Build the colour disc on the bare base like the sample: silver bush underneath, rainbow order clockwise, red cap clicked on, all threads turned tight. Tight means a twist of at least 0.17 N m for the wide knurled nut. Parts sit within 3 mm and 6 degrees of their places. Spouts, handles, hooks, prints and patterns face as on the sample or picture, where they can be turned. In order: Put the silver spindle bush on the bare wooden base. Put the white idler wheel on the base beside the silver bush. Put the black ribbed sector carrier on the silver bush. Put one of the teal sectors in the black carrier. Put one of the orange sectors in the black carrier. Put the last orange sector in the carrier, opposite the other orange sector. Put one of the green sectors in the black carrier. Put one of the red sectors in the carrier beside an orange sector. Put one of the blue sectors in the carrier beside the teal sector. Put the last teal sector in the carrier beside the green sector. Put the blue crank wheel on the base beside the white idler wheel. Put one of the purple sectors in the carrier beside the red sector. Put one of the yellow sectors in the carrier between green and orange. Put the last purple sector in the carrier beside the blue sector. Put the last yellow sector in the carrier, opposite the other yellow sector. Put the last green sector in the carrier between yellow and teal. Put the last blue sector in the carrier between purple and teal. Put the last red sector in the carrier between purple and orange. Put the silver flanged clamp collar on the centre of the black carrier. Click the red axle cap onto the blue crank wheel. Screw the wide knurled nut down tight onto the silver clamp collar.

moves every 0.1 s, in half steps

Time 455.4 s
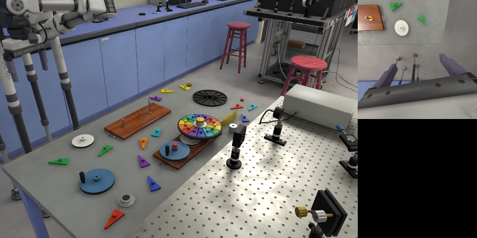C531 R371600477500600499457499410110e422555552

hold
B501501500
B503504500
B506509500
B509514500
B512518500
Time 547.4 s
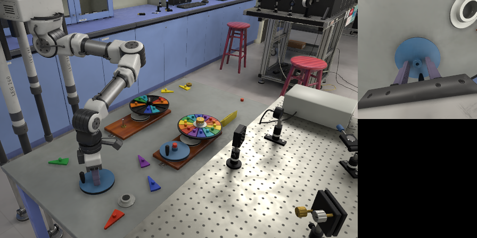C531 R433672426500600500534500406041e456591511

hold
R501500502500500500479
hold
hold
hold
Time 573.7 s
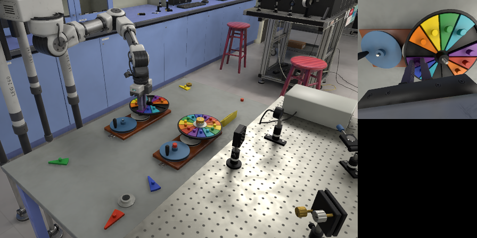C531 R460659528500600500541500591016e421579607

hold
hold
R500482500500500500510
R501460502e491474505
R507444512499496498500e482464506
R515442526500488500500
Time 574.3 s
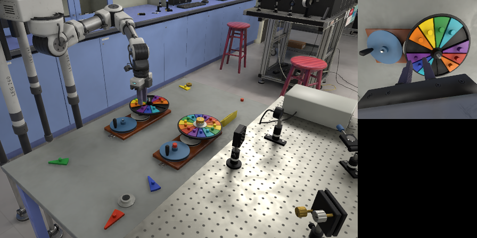C531 R461650530500600500539500592026e419575608

R532462556500476500500
R547492585500464500500
R555512599500458500500e457506526
R556520601500456500500e468504518
R558520602500456500500e474510515
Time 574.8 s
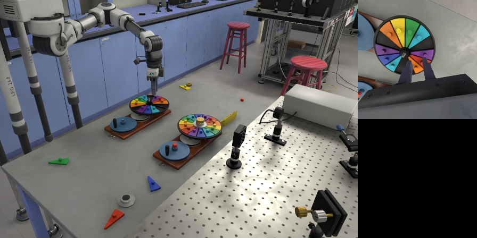C531 R473649550500600500509500600026e409574614

R556522603500456500500e481518512
R556522603502456499500e485516510
R556522603502456499500e494516505
R558520602502456499500e501518502
R558520602502458499500e509520498
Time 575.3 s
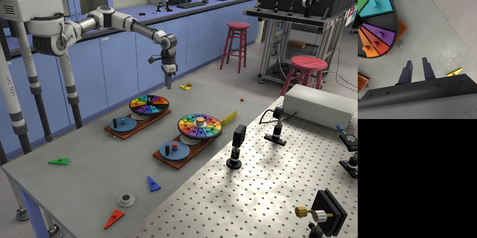C531 R488655578500600500469501595026e406578616

R556524603500458500500e518520494
R558522602500456500500
R558522602502456499500
R556522601502458499500e536528482
R554524598502458499500e543526477
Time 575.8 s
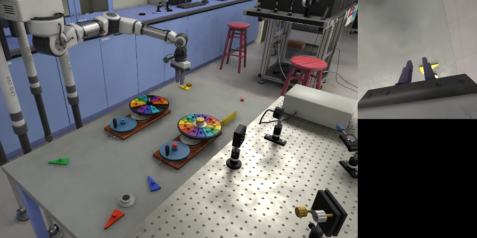C531 R504661609500600499431501573026e413585613

R551526587502462499500e548528470
R537530563502472499500
R523528535502484499500
R511516514
hold
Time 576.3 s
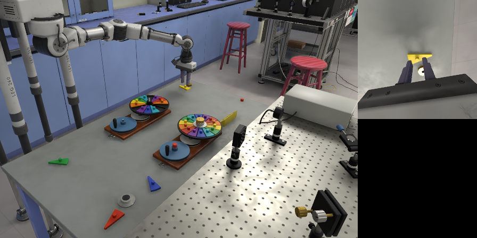C531 R510667621501600499419501559026e422592607

hold
hold
hold
hold
R501508502
R501518502
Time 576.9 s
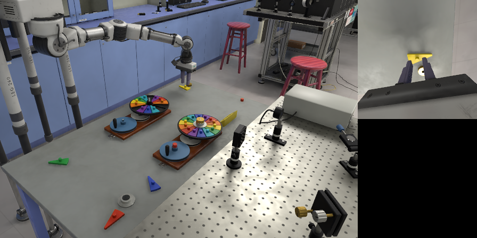C531 R510668621501600500419501559026e422592607

R502522499
R500520497
R500514500
R500508500
R500506500
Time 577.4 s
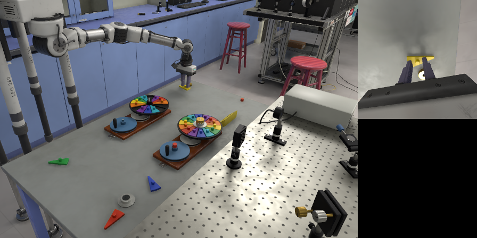C531 R511672621501600500419501559026e422595607

R500506500
hold
hold
R500500500500500500482
hold
hold
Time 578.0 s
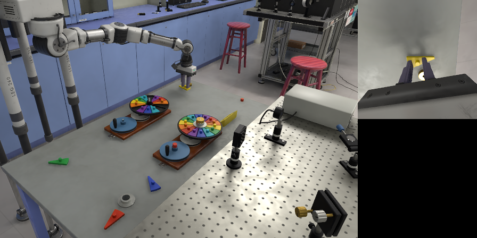C531 R511673621501600500419501559025e423595607

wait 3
R498500501500500500497
hold
R500500500
hold
hold
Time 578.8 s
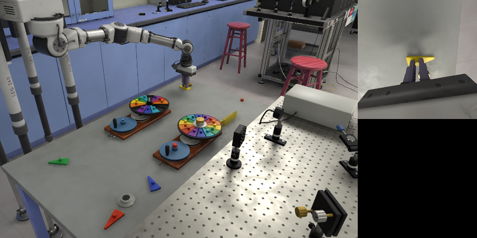C531 R511673621501600500419501559010e422595607

R496486488500498500500
R489470470500494500500e486472514
R477460439500490500500e472458522
R467460409500486500500
R460462391500484500500
